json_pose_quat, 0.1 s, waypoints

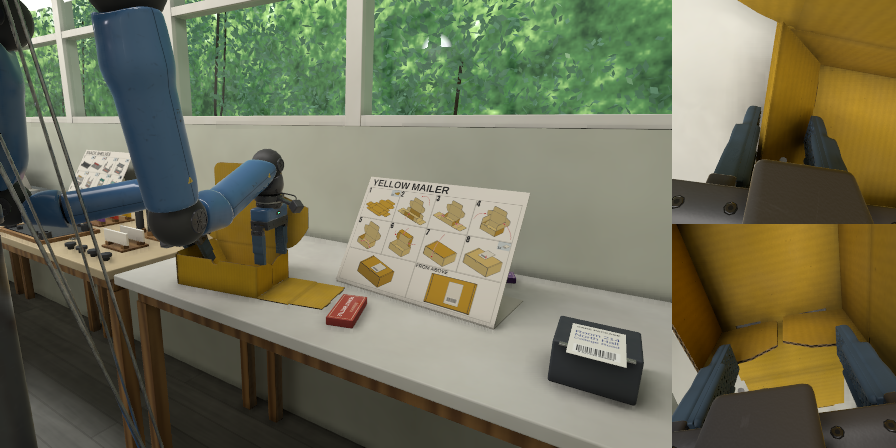R 450 -139 88, 1 -1 -100, 99 16 1, 87. L 409 71 54, 46 7 -88, 17 -99 1, 40. Base. Camera -318 -829 405, 82 53 -23, 55 -84 1
{"right": {"position": [0.450, -0.139, 0.088], "rotation": [0.007, 0.647, 0.762, 0.000], "gripper": 0.087}, "left": {"position": [0.409, 0.071, 0.054], "rotation": [0.015, -0.967, -0.083, -0.240], "gripper": 0.040}, "base": [0.000, 0.000, 0.000]}

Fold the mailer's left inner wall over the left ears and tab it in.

{"right": {"position": [0.449, -0.139, 0.078], "rotation": [0.001, 0.646, 0.764, 0.002], "gripper": 0.086}, "left": {"position": [0.414, 0.077, 0.035], "rotation": [0.022, -0.963, -0.081, -0.256], "gripper": 0.023}, "base": [0.001, 0.000, -0.001]}
